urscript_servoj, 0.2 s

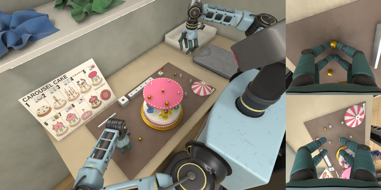R joints 123 78 -111 105 -81 100 48, 426 -390 1118, 0 0 -100, -93 36 0, 31, tips 18 -24 131, 19 24 131, -19 24 131, -19 -24 131. L joints 78 56 -104 114 -107 71 40, 402 214 874, 0 0 -100, 94 -35 0, 13, tips 19 14 131, 19 -15 131, -19 -8 128, -19 8 129. Torso joints 759. Base. Camera 108 334 1664, 43 -44 -79, -76 -65 -6
servoj([2.1521, 1.3644, -1.9356, 1.8395, -1.4076, 1.7396, 0.8340]) # right
rq_move(183) # right
set_thumb([0.018, -0.024, 0.131]) # right
set_index([0.019, 0.024, 0.131]) # right
set_middle([-0.019, 0.024, 0.131]) # right
set_ring([-0.019, -0.024, 0.131]) # right
servoj([1.3549, 0.9854, -1.8203, 1.9826, -1.8656, 1.2322, 0.7051]) # left
rq_move(226) # left
set_thumb([0.019, 0.014, 0.131]) # left
set_index([0.019, -0.015, 0.131]) # left
set_middle([-0.019, -0.008, 0.128]) # left
set_ring([-0.019, 0.008, 0.129]) # left
set_torso([0.759])
set_base([0.000, 0.000, 0.0000])

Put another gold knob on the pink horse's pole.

servoj([2.1524, 1.3653, -1.9355, 1.8403, -1.4076, 1.7399, 0.8341]) # right
rq_move(182) # right
servoj([1.3902, 1.0064, -1.7976, 2.0193, -1.8309, 1.2767, 0.6874]) # left
rq_move(255) # left
set_thumb([0.019, 0.010, 0.129]) # left
set_index([0.019, -0.008, 0.129]) # left
set_middle([-0.019, -0.010, 0.129]) # left
set_ring([-0.019, 0.009, 0.129]) # left
set_base([0.000, 0.000, -0.0003])
